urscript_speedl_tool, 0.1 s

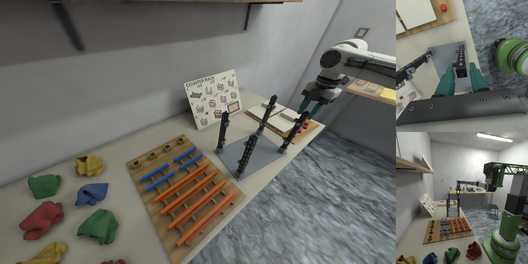R 456 334 472, 0 100 0, 48 0 -88, 34. Base. Head -37 43. Camera 595, 0 68 73, 100 0 0

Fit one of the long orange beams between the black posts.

speedl(in_tool([-0.060, -0.019, -0.114, 0.00, 0.00, 0.00]), a=5)
rq_move(164)
set_base([0.000, 0.000, 0.00])
set_head([0.00, 0.00])
